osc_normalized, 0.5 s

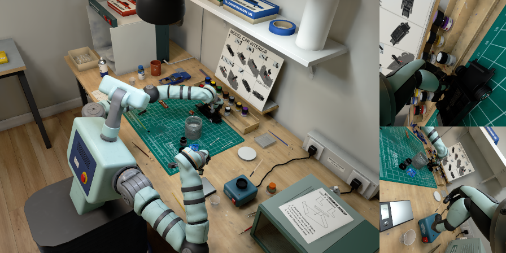R 398 -303 985, 27 -6 -96, 81 55 20, 20, tips 14 17 91, 14 62 91, 5 36 62. L 793 121 821, 3 32 -95, -100 4 -2, 0, tips 12 -35 105, 20 -45 105, 5 -44 105. Base. Camera -122 -918 1889, 44 61 -66, 83 -56 3

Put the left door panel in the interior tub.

[0.000, 0.000, 0.000, 0.000, 0.000, 0.000, 0.49, 0.000, 0.000, 0.000, 0.000, 0.000, 0.000, 0.000, 0.000, 0.000, 0.000, 0.000, 0.000, 0.002, 0.002, -0.042, 1.00, 0.000, 0.006, 0.000, -0.004, 0.006, -0.007, 0.000, 0.000, 0.000, 0.000, 0.000, 0.000]
